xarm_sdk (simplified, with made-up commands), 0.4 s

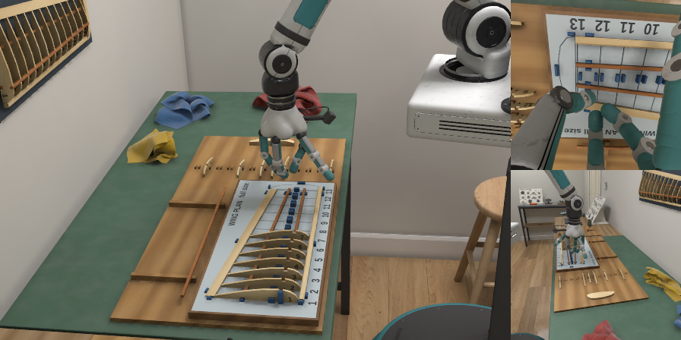R 412 257 93, -5 1 -100, 62 78 -2, 12, tips 0 -14 147, 111 -36 131, 8 12 147, -8 11 147, -113 -36 129. Base. Camera -86 1622 840, 34 -82 -46, -93 -36 -5
arm.set_servo_cartesian([412.1, 257.3, 93.1, -178.7, -2.4, 141.6])
arm.set_gripper_position(67)
arm.move_thumb(0.0, -14.2, 147.0)
arm.move_index(111.4, -36.1, 130.6)
arm.move_middle(8.2, 11.7, 146.9)
arm.move_ring(-8.5, 11.3, 146.9)
arm.move_little(-112.7, -36.4, 128.8)
base.move(0.0, 0.0, 0.0)

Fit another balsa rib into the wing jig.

arm.set_servo_cartesian([436.1, 200.6, 92.9, -179.3, -2.8, 124.8])
arm.set_gripper_position(64)
arm.move_thumb(0.0, -14.3, 146.9)
arm.move_index(113.8, -36.7, 128.0)
arm.move_middle(8.1, 11.7, 146.9)
arm.move_ring(-8.5, 11.4, 146.9)
arm.move_little(-112.3, -36.8, 128.9)
base.move(-0.1, 0.0, 0.0)
